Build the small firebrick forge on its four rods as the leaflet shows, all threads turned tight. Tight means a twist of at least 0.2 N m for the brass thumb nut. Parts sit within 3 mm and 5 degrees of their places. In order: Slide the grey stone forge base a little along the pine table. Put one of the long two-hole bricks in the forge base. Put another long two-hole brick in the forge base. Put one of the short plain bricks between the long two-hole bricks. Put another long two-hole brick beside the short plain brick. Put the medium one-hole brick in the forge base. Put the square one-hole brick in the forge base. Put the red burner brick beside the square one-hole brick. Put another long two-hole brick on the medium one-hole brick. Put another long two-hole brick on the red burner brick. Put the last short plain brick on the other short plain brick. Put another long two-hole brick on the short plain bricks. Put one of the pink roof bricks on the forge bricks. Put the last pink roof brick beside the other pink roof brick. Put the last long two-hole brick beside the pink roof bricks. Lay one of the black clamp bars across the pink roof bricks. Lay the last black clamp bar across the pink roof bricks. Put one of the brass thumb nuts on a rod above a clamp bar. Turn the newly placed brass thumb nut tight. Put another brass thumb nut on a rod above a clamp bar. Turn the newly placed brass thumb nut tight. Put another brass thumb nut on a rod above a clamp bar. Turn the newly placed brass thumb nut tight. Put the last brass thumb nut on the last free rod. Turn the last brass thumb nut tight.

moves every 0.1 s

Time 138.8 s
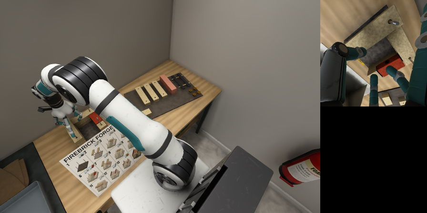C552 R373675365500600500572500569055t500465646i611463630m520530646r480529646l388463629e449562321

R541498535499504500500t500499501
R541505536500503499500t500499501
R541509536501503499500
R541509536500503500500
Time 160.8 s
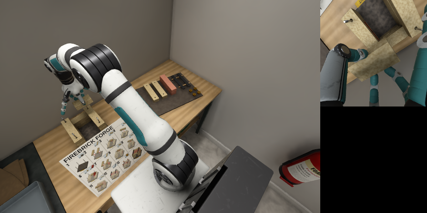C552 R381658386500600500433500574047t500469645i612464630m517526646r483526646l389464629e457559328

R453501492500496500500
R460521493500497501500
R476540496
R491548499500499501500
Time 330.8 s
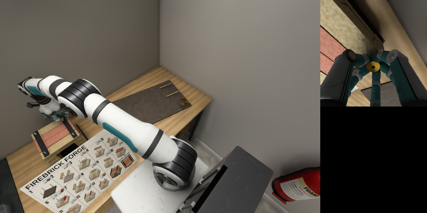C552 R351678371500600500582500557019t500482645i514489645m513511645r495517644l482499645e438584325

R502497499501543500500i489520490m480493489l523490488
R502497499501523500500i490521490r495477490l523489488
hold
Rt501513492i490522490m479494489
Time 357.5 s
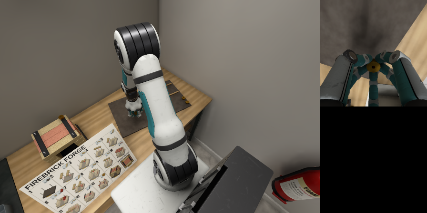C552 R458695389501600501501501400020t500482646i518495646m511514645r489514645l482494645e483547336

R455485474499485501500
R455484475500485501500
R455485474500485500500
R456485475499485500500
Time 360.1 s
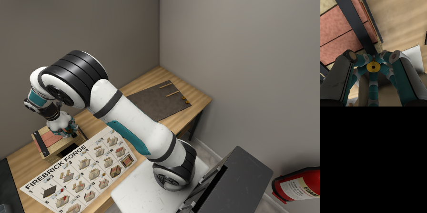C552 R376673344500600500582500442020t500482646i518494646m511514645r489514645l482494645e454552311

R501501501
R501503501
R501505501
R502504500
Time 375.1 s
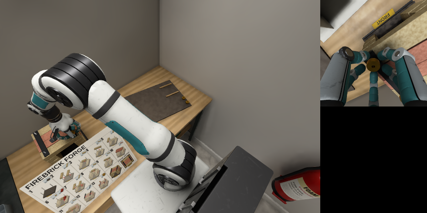C552 R376677344500600500424500565036t500474647i525492647m515521647r485521646l476492646e452554312

R502499500500446500500
R501498500500447500500
R501499500500447500500
R501499500500446500500
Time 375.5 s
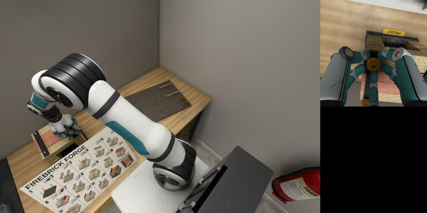C552 R376677344500600500400500492036t500474647i525492647m515521647r485521646l476492646e452554312

R502499500500446500500
R502498500500446500500
R501499500500446500500
R501499500499446500500
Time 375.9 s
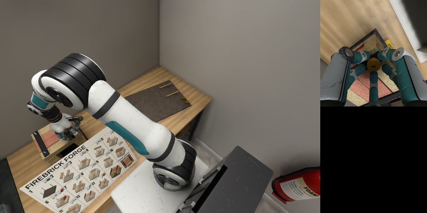C552 R376677344500600500436500423036t500474647i525492647m515521647r485521646l476492646e452554312

R501499500499447500500
R502499500500447500500
R502499500500446500500
R502498500500446500500
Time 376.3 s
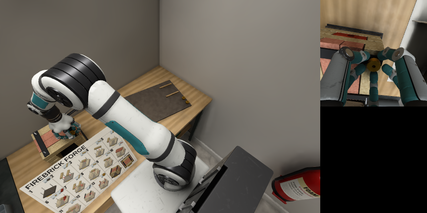C552 R376677344501600500510500400036t500474647i525492647m515521647r485521646l476492646e452554312

R501499500500446501500
R501499500500446501500
R501499500500447500500
R502498500500460500500
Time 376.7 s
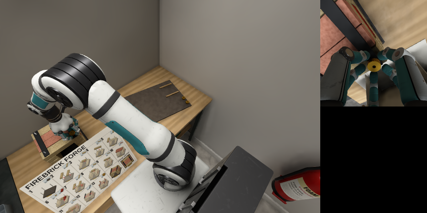C552 R376677344500600500576500435036t500474647i525492647m515521647r485521646l476492646e452554312

R502499500500481500500
hold
hold
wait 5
Rt500502500i498500500m499498500r501499500l502501500
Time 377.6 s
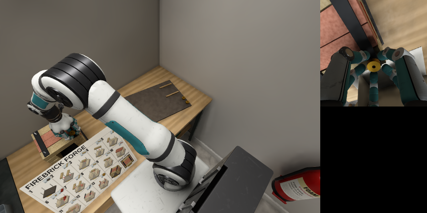C552 R376677344500600500582500442036t500474647i525492647m515521647r485521646l476492646e452554312

Rt500505500i495501500m497495500r502496500l504501500
Rl505501500
R502500500500501500500t500505500i495502500m497495500r502496500l505501500
Rt500505500i495502500m497495500r503496500l505502500
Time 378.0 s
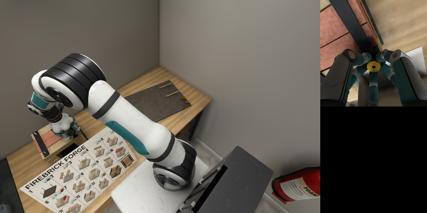C552 R376678344500600500581500441025t500480647i520494647m512516647r487517646l480493647e452554312

R501499500500505500500i495502500r503496500l504502500
R501499500500524500500t500501499i497501498m498497498r501498499l503501498
R502499500500543500500t500505497i492502495m494492494r504494496l509503495
R502499500500552501500t500508495i489504493m491489492r506491493l512503493
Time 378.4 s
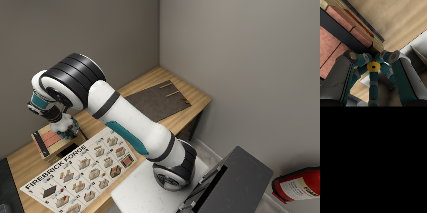C552 R376678344501600500558500418022t500481646i518494647m512515647r489516646l481494647e452554312

R501499500500553501500t500510495i487505492m489488491r507489493l514504492
R501498500500554500500t500511494i485506491m488487490r508488492l516505491
R501498500500554500500
R501498500500554500500i486505492
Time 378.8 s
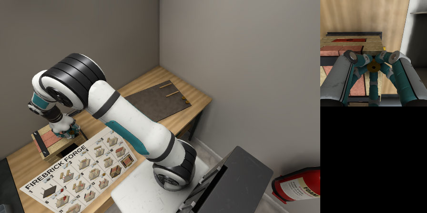C552 R377678344500600500473500404020t500482646i517495646m512514646r489515645l483494646e452554312

R501498500500554500500
R501498500500554500500
R501498500501554500500
R501498500500554500500
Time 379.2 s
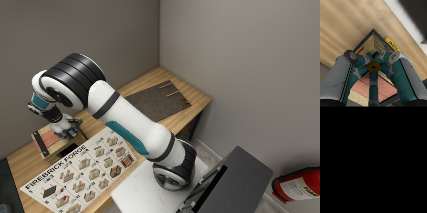C552 R377678344500600500412500452020t500482646i517495646m512514646r489515645l483494646e452554312

R501498500500554500500
R501498500500554500500
R501498500500554500500
R501498500500554500500
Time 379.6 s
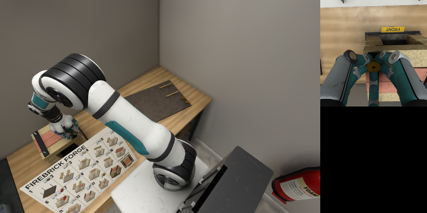C552 R377678344500600500402500519020t500482646i517495646m512514646r489515645l483494646e452554312

R501498500501553500500
R501498500501553500500i486504492m487488491
R501498500500554501500
R501498501500554501500
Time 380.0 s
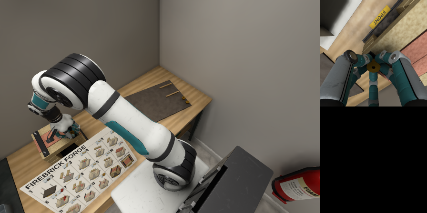C552 R376678344500600500453500588020t500482646i517494646m511515646r489515645l483493646e452554312

R501498501500554500500
R501498500500554500500
R502498500500554500500
R502498500500554500500
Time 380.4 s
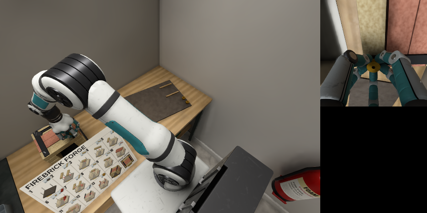C552 R376678344500600500530500595020t500482646i517495646m511515646r489515645l483493646e452554312

R502498500501554500500
R502498500501554500500
R502498500500554500500
R502498500500554501500
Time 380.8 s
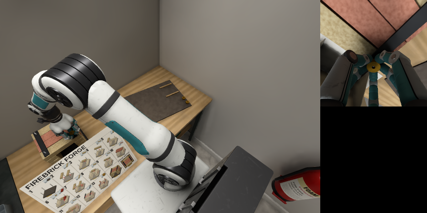C552 R377678344500600500589500545020t500482646i517495646m511515646r489515645l483493646e452554312

R502498500500554500500
R502498500500553500500l515507491
R501498500500540500500
R502498500500519500500
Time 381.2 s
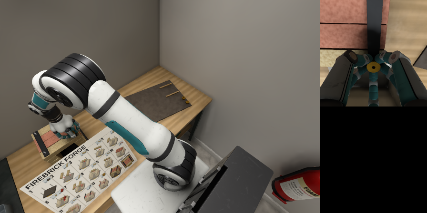C552 R376678344500600500598500482020t500482646i517495646m511515646r489515645l482494646e452554312

Rt500508495i489503494m489490492r507491494l513506492
Rt500507497i491502496m490492494r505493496l511505494
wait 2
Rt500507496
R502497500
hold
Rt500508496i490503495m490491493r506492495l512505493
Rt500507496i491502495r505492495
Rt500508496i490503495r506492495
Rt500506497i492502496m492493495r504494496l509504495
Rt500502499i498501499m498498499r501498499l503501499
Rt500499500i501500500m500501500r500501500l499500500
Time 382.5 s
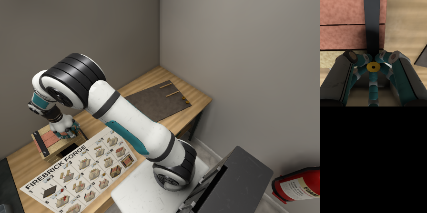C552 R377678344500600500598500481022t500482646i517494646m511515647r488515646l482493647e452554312

Rm500501500r500501500
R502498500500499500500t500499500i501500500m500501500r500501500
Rm500501500r499501500l499500500
R501499500500493500500t500497499i503499499m502503499r498503499l497499499
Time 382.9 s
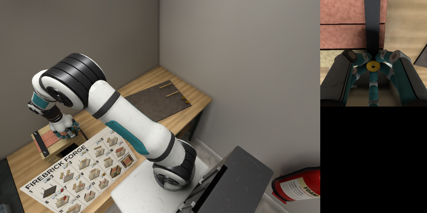C552 R377677344500600500599500483025t500479646i519494647m512517647r488517646l480493647e452554312

R501499500500475500500t500494499i505498500m503505499r497504500l495499499
R502499499500456500500t500495500m503504500
R502499499500448501500i504499501
R501499500500446501500l499500501
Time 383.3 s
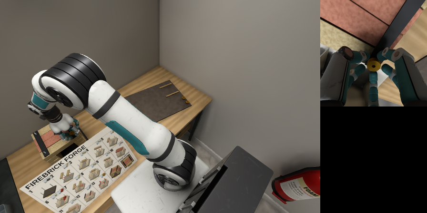C552 R377678344500600500590500545035t500474646i524492647m515521647r485520646l475492646e452554312

R501499501500446500500
R501499500500446500500
R502499500500446500500
R502499500500446500500
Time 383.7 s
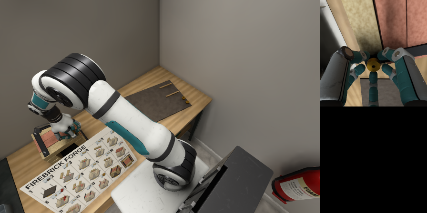C552 R377678344500600500540500592035t500474646i524492647m515521647r485520646l475492647e452554312

R501499500500447500500
R501499500499447500500
R501499500499446500500
R502498500500446500500
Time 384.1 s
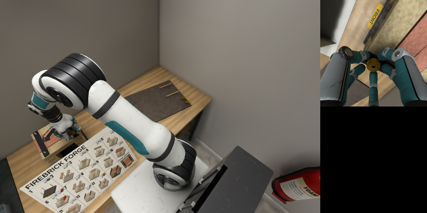C552 R376678344500600500454500589035t500474646i524492647m515521647r485520646l475492647e452554312

R502498500500446500500
R501499500500446500500
R501499500500446500500
R502499500500447500500
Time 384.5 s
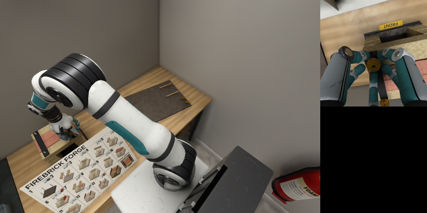C552 R376678344500600500408500538035t500474646i524492647m515521647r485520646l475492647e452554312

R502499500500447500500
R501499500500446500500
R501499500500446500500
R501499500500446500500
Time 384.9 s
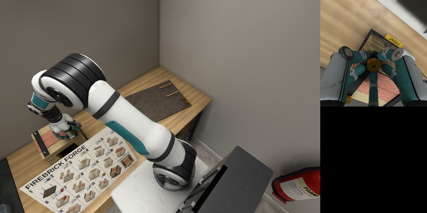C552 R376678344500600500412500452035t500474646i524492647m515521647r485520646l475492647e452554312

R502499500499446500500
R502498500499446500500
R502498500500446500500
R501499500500447500500
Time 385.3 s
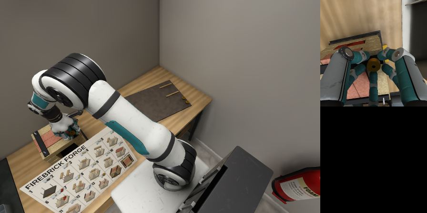C552 R377677344500600500473500404035t500474646i524492647m515521647r485520646l475492647e452554312

R501499500500447500500
R502499500500446501500
R502499500500446501500
R502499500500446500500
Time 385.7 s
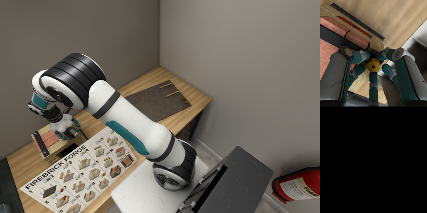C552 R377678344500600500549500413035t500474646i524492647m515521647r485520646l475492647e452554312

R501499500500447500500
R501499500500462500500
R501499500500483500500
hold
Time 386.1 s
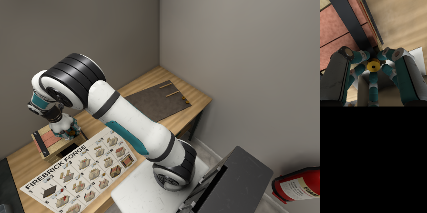C552 R376678344500600500582500442035t500474646i524492647m515521647r485520646l475492647e452554312

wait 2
Ri499500500m499499500l501501500
Rt500503501i496501500m497496500r502498501l505502500
R502498500500501500500t500507501i495501500r504495501
Rt500505500i495502500m497495500r503497500l506502500
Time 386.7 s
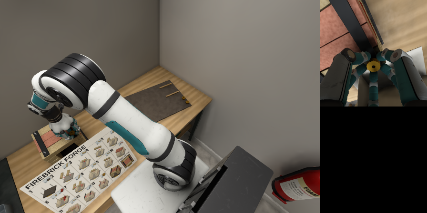C552 R377677344500600500581500442028t500478647i521493647m513518647r487518647l479493647e452554312

R502499500500501500500t500506500i495502500m497495500r504495500l506502500
R501499500500505501500t500503499i497501499m498497499r502497499l503501499
R501499500500524501500t500506497i492502496m495494496r505492496l508502496
R502499500500543500500t500509494i487504492m492490492r508488492l513504492
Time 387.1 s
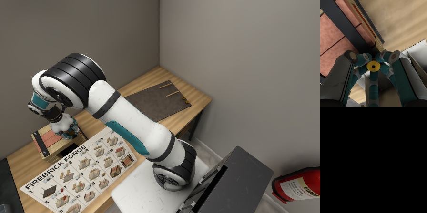C552 R376678344500600500572500430023t500481647i519494647m512515647r489516647l482495647e452554312

R501499500500552500500t500511494i486505491m491489491r509487491l515504491
R501499500500553500500t500511494i485506491m490488491r510486490l516504490
R502498500500554500500i486506492r509486491l515503491
R502498500500554500500
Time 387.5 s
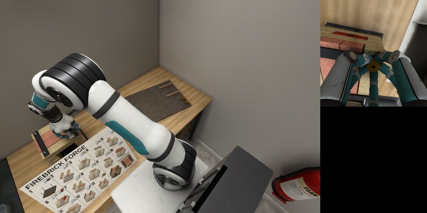C552 R377678344500600500492500400020t500482646i517494646m511514646r489515646l483495646e452554312

R501498500500554500500
R501498500500554500500
R502498500500554500500
R502498500500554500500
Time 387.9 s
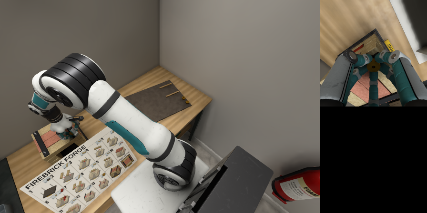C552 R377678344500600500424500435020t500482646i517494646m511514646r489515646l483495646e452554312

R502498500500554500500
R502498500500554500500i487507492m490489492l515502492
R501498500500554500500
R501498500500554500500
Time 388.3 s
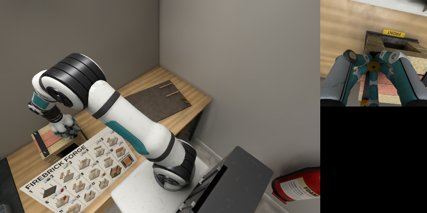C552 R377678344500600500400500509020t500482646i518494646m511514646r489515646l483495646e452554312

R502498500500554500500
R502498500500554500500
R502498500500553500500
R502498500500553500500
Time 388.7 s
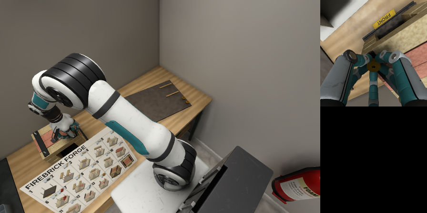C552 R377678344500600500436500577020t500482646i518494646m511514646r489515646l483495646e452554312

R502498500500554500500
R502498500500554500500
R502498500500554500500
R502498500500554500500
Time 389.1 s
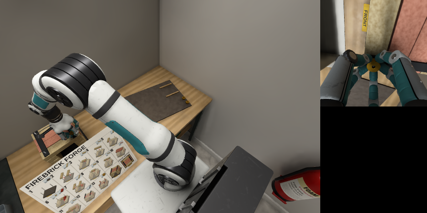C552 R377678344500600500501500600020t500482646i518494646m511514646r489515646l483495646e452554312

R502498500501554500500
R502498500501554500500
R502498500500554500500
R502498500500554500500
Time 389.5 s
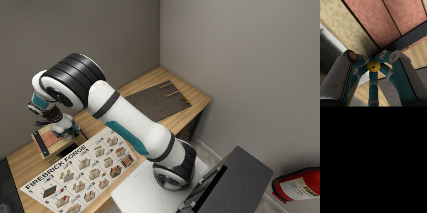C552 R377678344500600500578500562020t500482646i518494646m511514646r489515646l483494646e452554312

R502498500500554500500
R501498500500554500500
R502498500500554500500
R502498500501540500500i487508492m491489493r510487491
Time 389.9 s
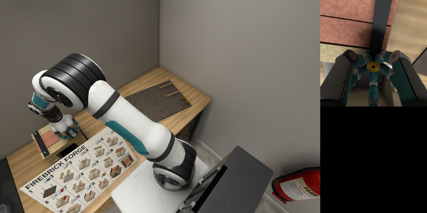C552 R377678344500600500599500489020t500482646i517494646m510514646r489515646l483494646e452554312

R501498500501519500500
hold
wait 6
Rt500508497i490505495m494492495r508490494l510502495
Rt500502499i497501499m498497499r502497499l503501499
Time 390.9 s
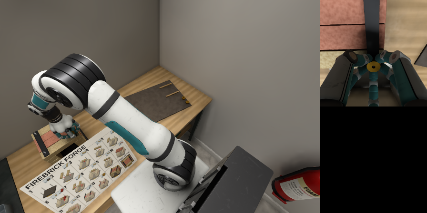C552 R376678344500600500598500481021t500482646i518495646m511515646r489515646l483495646e452554312

R501498500500499501500t500499500i501500500m500501500r499500500l499500500
hold
R501498500500499500500t500499499i501500499m500500499r500500499
R501499500500495500500m501500499r500501499l500499499
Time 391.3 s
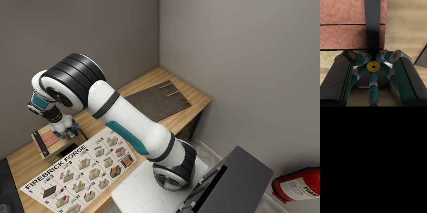C552 R376678344500600500599500483025t500480646i519494646m512516646r487517647l481494646e452554312

R501499500500476500500t500497499i503499499m502502499r499502499l497499499
R502499500500457500500t500495501i505498501m504505500r497504500l494498500
R502498500500448500500t500495501m504505500
R502499500499447500500l497499501
